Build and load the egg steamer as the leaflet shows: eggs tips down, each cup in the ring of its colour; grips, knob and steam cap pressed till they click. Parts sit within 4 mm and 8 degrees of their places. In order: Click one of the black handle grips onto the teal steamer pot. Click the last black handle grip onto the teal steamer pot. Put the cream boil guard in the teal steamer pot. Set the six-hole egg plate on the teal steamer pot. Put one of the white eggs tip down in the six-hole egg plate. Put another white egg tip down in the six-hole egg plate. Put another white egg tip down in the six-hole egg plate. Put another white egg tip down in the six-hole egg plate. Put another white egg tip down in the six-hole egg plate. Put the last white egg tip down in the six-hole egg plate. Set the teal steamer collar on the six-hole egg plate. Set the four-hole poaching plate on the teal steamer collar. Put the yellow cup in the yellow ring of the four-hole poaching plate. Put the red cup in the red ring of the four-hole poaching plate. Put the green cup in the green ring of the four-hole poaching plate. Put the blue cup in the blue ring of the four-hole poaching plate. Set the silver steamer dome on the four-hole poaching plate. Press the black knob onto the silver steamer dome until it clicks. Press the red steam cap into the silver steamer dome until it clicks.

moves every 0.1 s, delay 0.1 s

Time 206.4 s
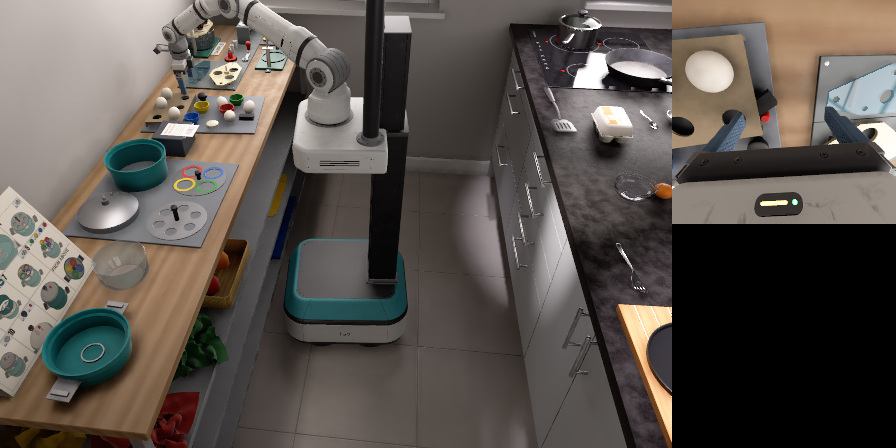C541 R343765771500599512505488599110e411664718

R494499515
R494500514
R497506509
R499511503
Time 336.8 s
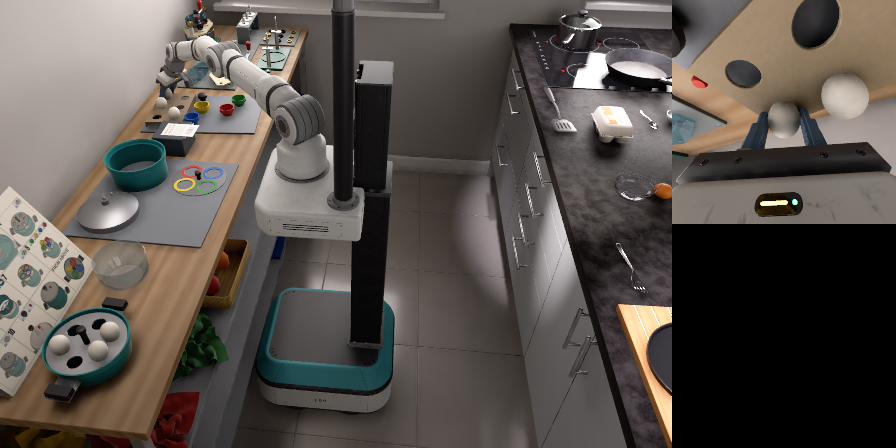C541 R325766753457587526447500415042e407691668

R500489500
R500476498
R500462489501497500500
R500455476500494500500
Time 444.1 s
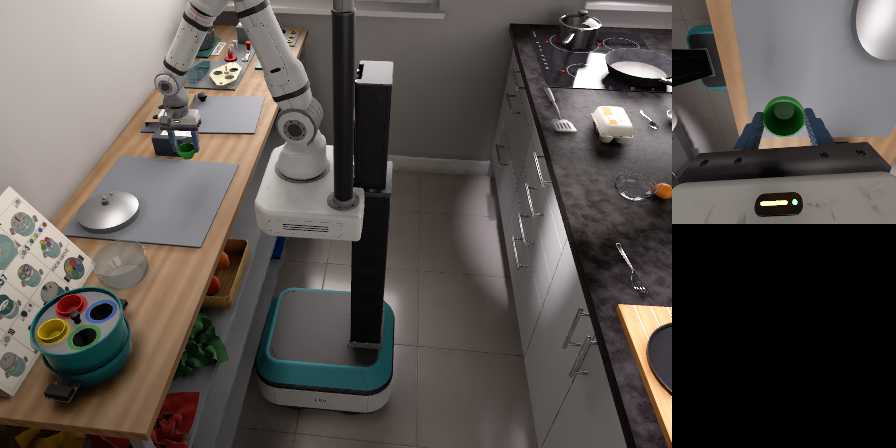C541 R379736605500600501400500505055e436606596

R489488435499495500500
R489488435499495500500
R489488435499495500500
R489489434499495500500
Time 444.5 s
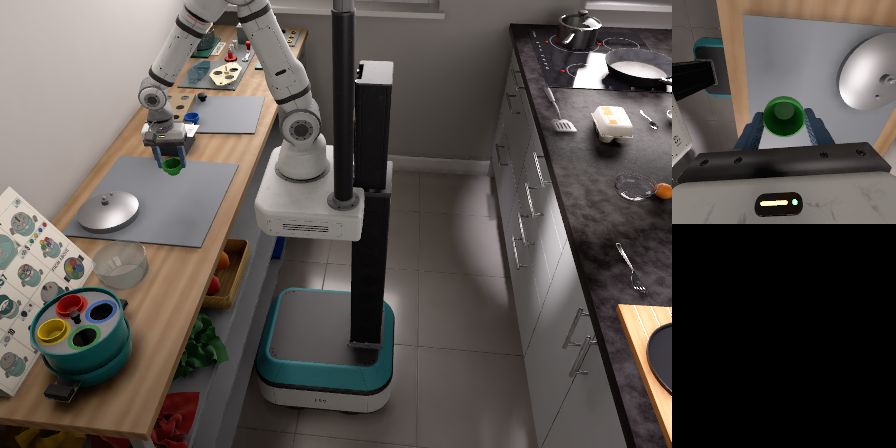C541 R375731577500600501400500498055e438605586

R489489434499495500500
R489489434499495500500
R488490434499495500500
R488491433499496500500
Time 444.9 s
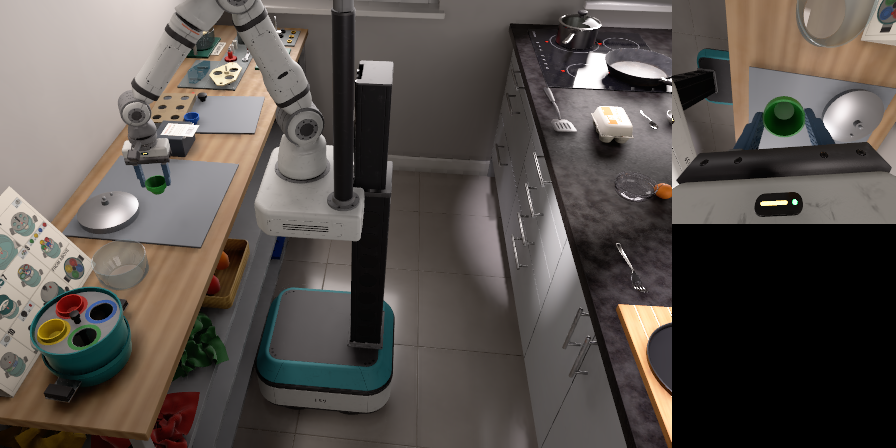C541 R371726548500600501401500490055e436606577

R488491433499496500500
R489491433499495500500
R489492433499495500500
R489493433499496500500
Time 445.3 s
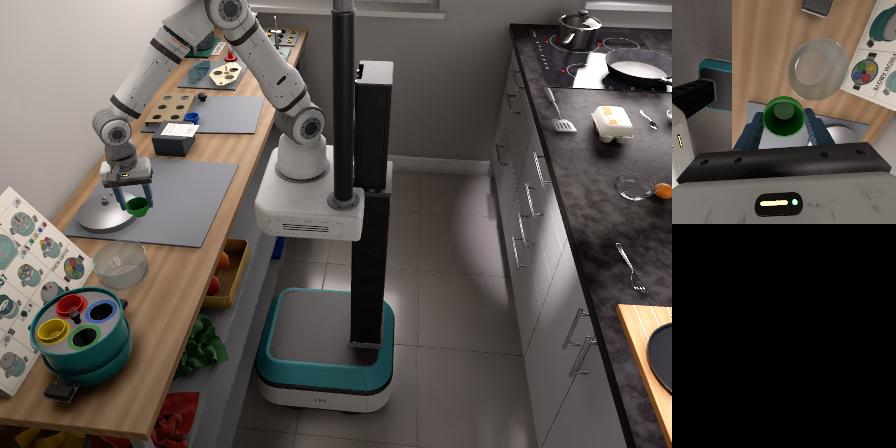C541 R367723520500600501401500483055e431611565

R489494433499496500500
R489495433499495500500
R489496433500496501500
R490498433500496501500
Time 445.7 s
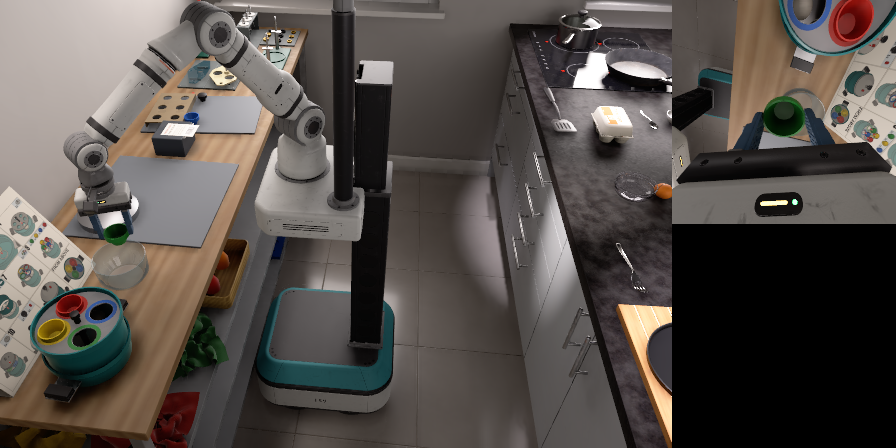C541 R363720491500600501403500476055e425619550

R490500434499496500500
R490503434499496500500
R490507436499497500500
R490511438499497500500
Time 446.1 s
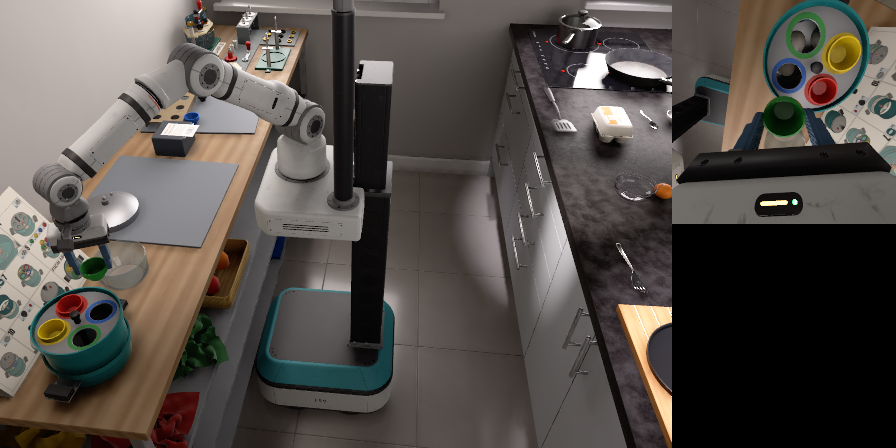C541 R359720462500600501404500471055e418635532

R491517446
R493523455500498501500
R495524470
R497523485499499500500
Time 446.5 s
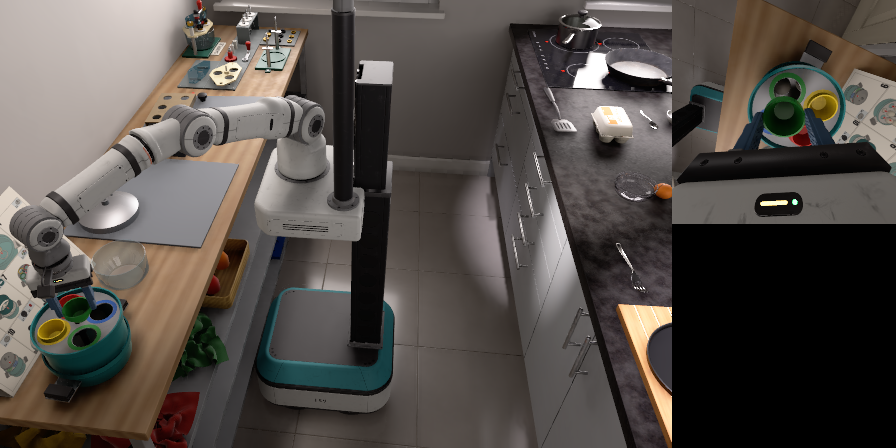C541 R356728440500600501405500467055e413663516

R498514496
hold
hold
hold
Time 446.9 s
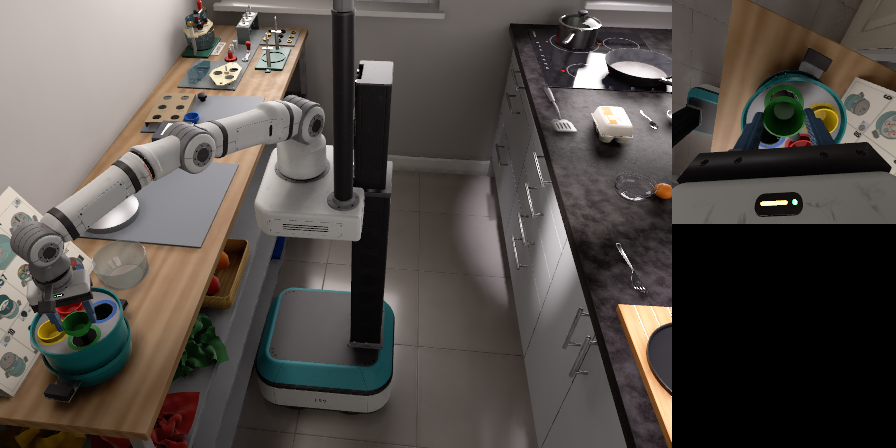C541 R356733438500600500406500467055e411672513

R500507500
R500514500499500499500
R500519500
R500520501
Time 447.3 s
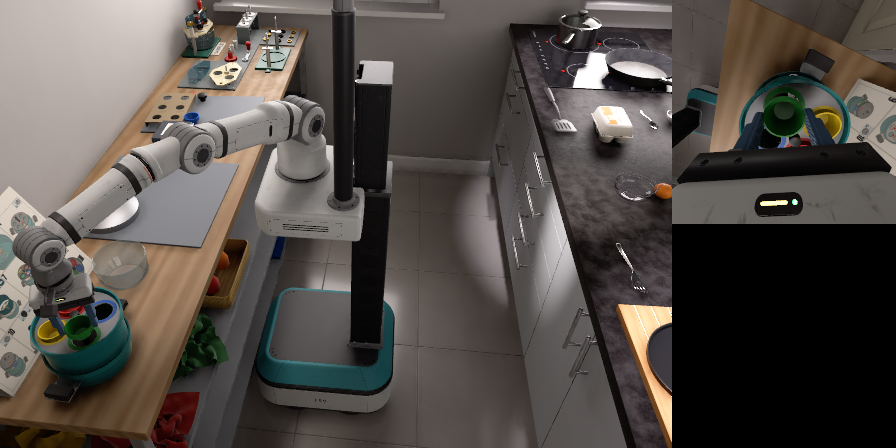C541 R356737438501600499406501467055e411672513

R500518500
R500512500
R500506500
hold
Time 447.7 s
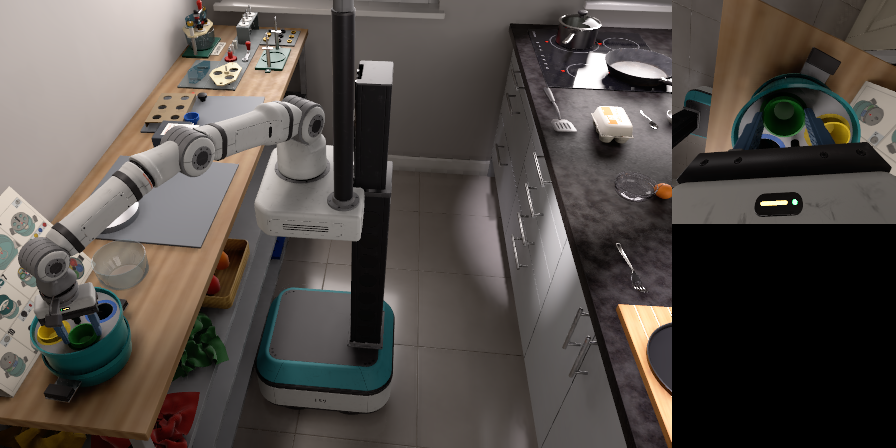C541 R356744438501600499406501467055e411674512

hold
R500500500500500500510
hold
hold
hold
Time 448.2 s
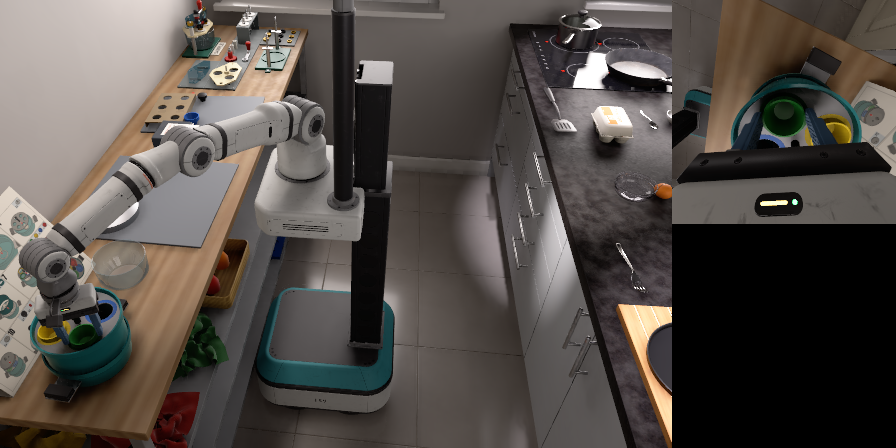C541 R356744438501600499406501467063e411674512

R500498500
R500489501
R500478505500501500500
R500473521500503500500
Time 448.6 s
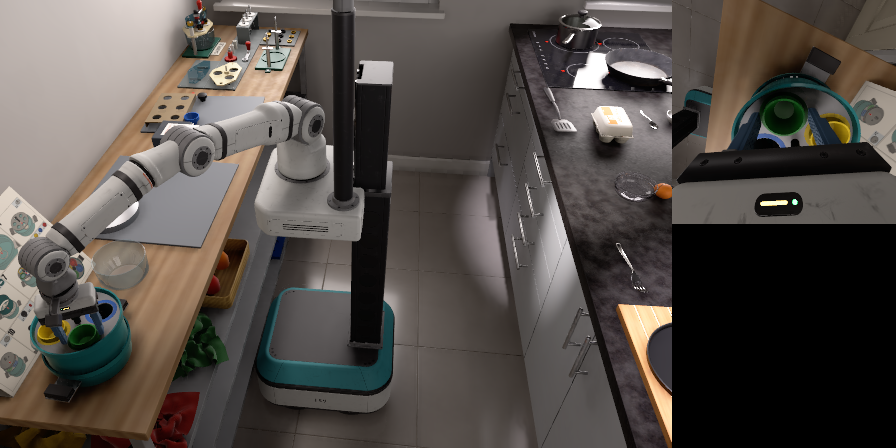C541 R355741439501600499406501467065e411671513

R501473540500505500500
R502478554500507500500
R501485562500509500500
R501491564500509500500
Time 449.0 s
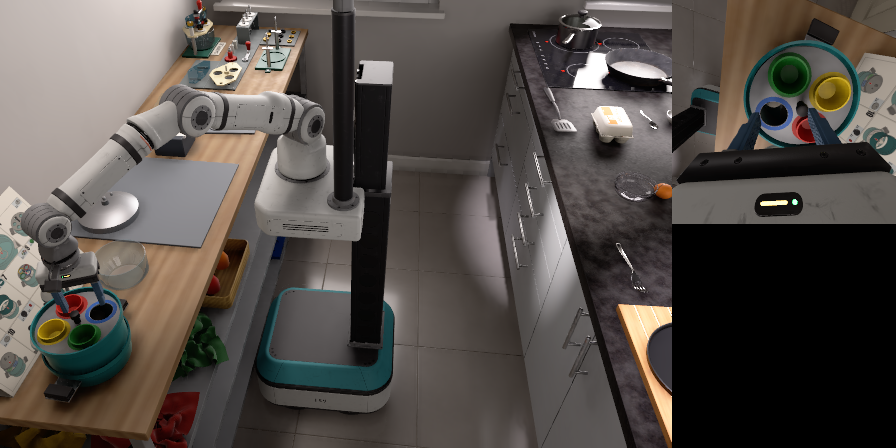C541 R356732453501600499403500474065e413650523

R502494565501510500500
R502496566501511500500
R502498566501511499500
R502499565501511499500
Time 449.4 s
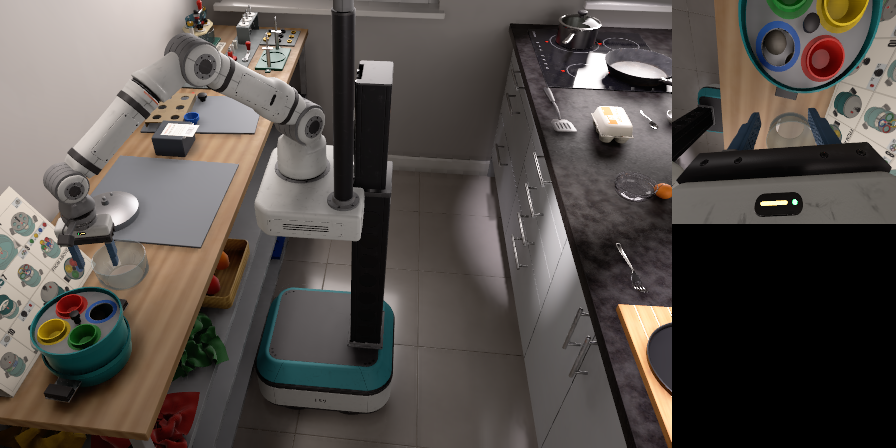C541 R356729485500600498400500491065e417627544

R501500565501512500500
R501501565501512500500
R502502565500512500500
R501503564500513500500
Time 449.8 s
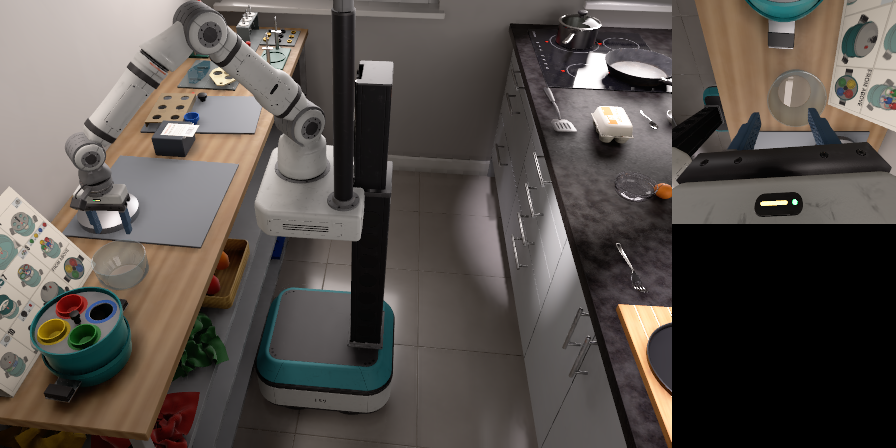C541 R356729514500600499400500509065e421618559

R501503564501513500500
R501503564501513500500
R501503564501513500500
R501503564501513499500
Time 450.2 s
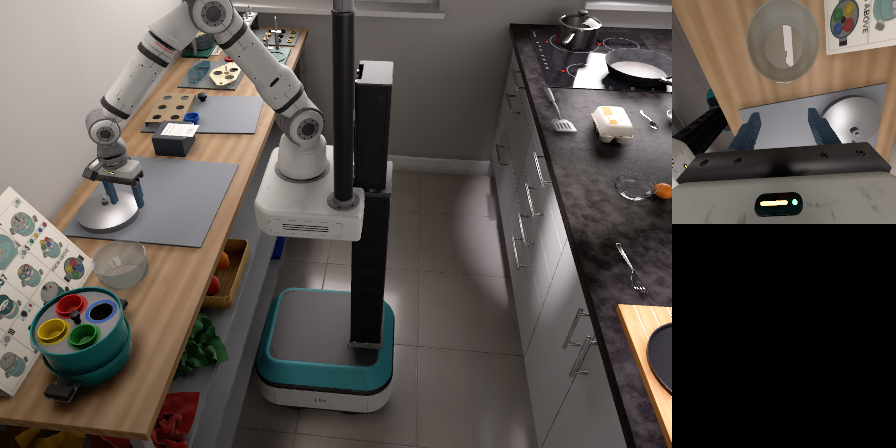C541 R356730538500600498404500526065e423614569

R501504564501514499500
R501505564501514500500
R501505565501514500500
R500505565501514500500
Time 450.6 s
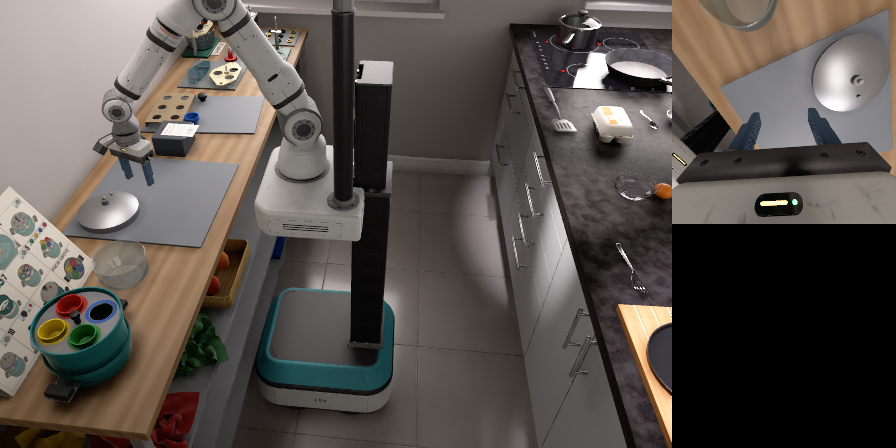C541 R357732567500600499411501546065e424611581

R500506564501513500500
R500506564501513500500
R500506564501514500500
R500507564501514500500
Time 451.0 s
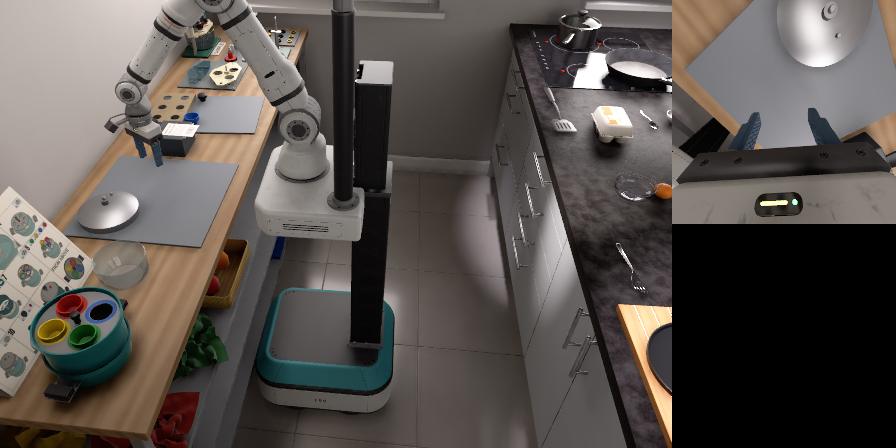C541 R357735595500600499422500563065e423611592

R500507564501513500500
R500507565501513500500
R500508565501513500500
R499509565500513500500
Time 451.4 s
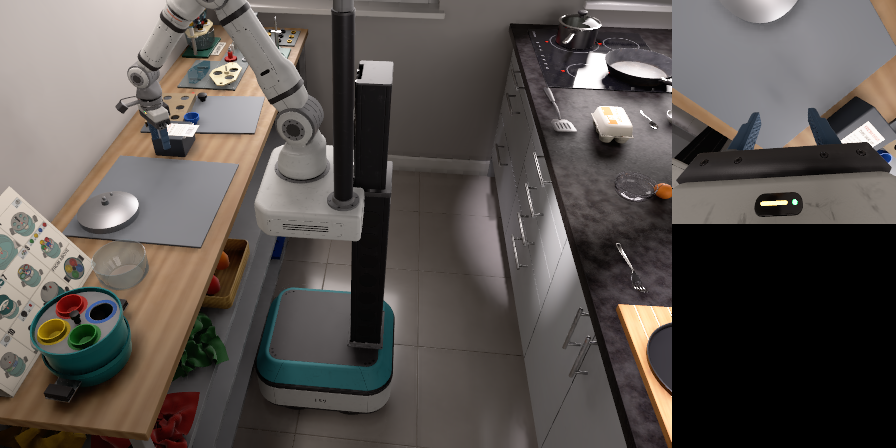C541 R357738627500600500439500579065e420615608

R499509564500513500500
R500509564501512500500
R500510565501511500500
R499510565501511500500
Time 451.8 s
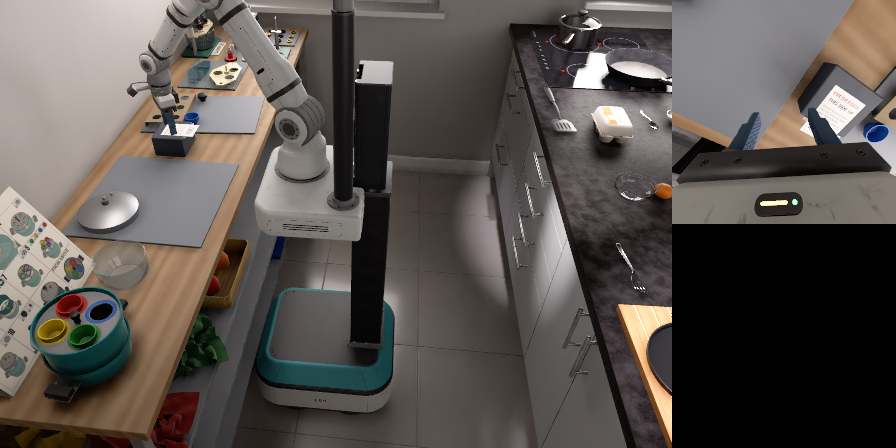C541 R357742651500600499453500588065e417619619

R499511564501511500500
R500512564501511500500
R500514564501510500500
R500516563501510499500
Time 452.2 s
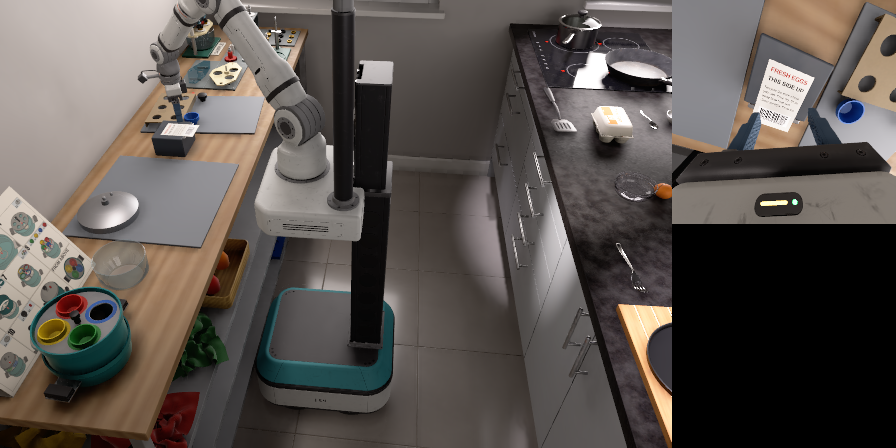C541 R358747683500600500471500596065e413632638

R500518561501509500500
R500521554500508500500
R500523545500506500500
R499523529501504500500
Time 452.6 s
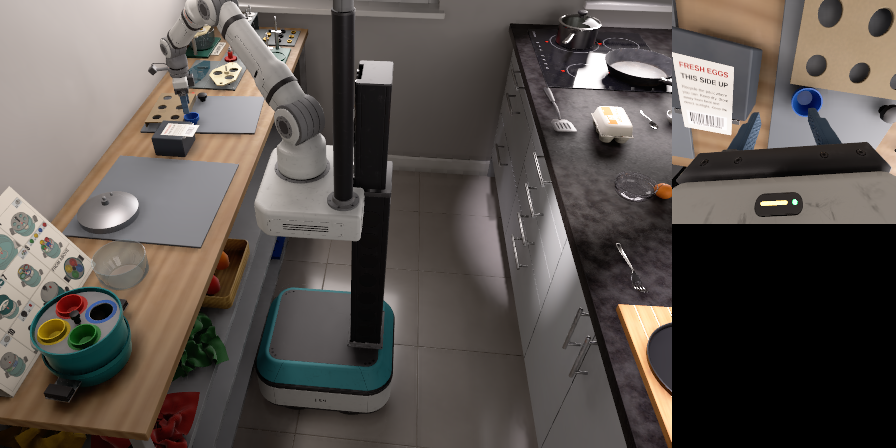C541 R358755708500600499483501599065e411648653

R499520513
R499512504
hold
hold
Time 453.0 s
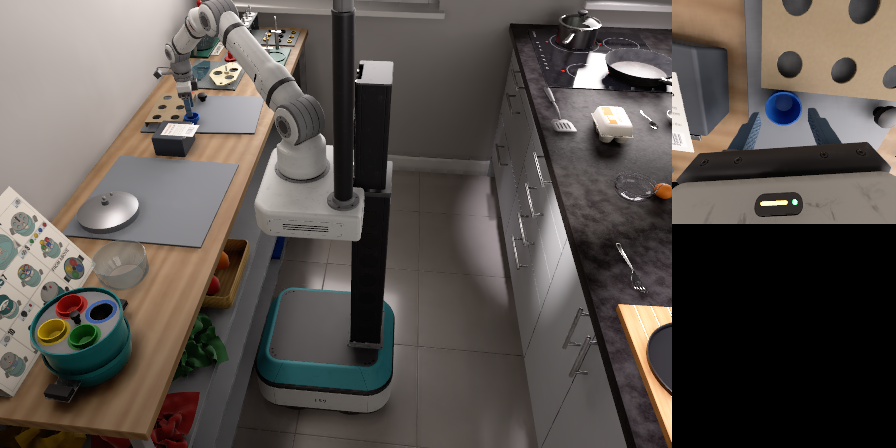C541 R358762714500600500486500599065e410653656

hold
R500507498
R500514498
R500516499
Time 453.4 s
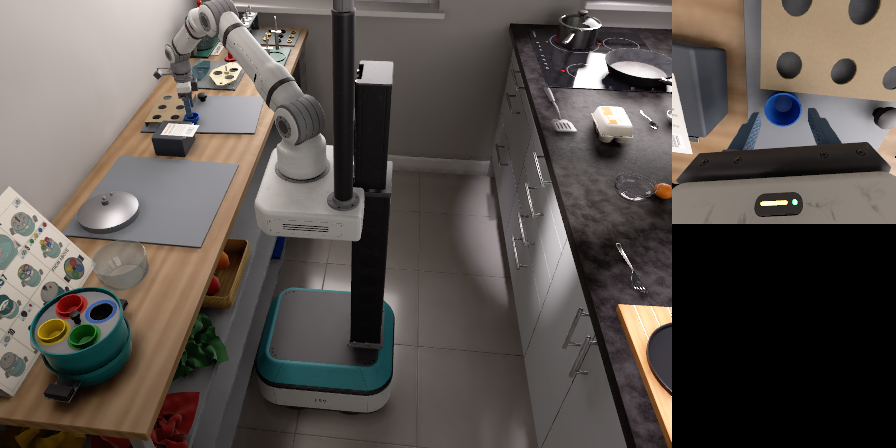C541 R358765713500600500486500599065e409655656

R500513500
R500508500
hold
hold
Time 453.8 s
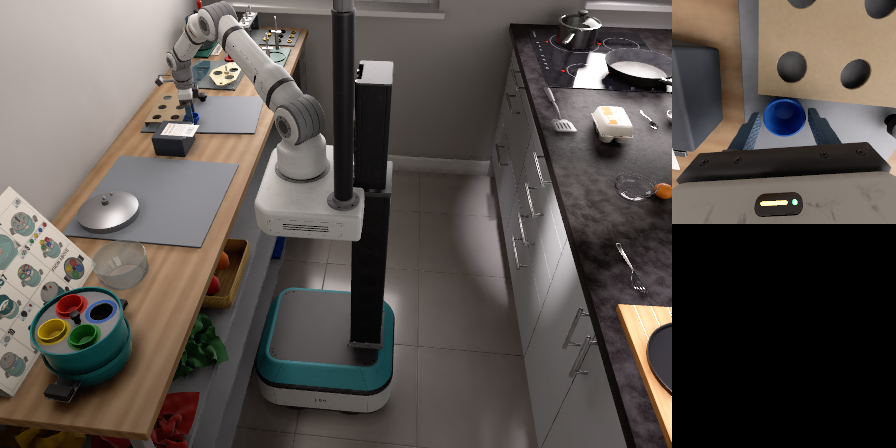C541 R357769713500600500486500599065e408657657

hold
hold
R500500500500501500488
hold
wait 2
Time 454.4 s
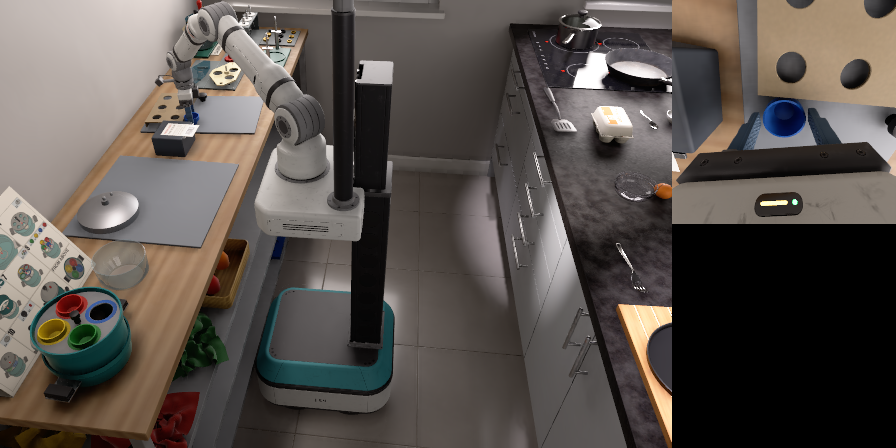C541 R357769713500600500486500599058e408657657

hold
hold
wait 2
R501489499
R501477496
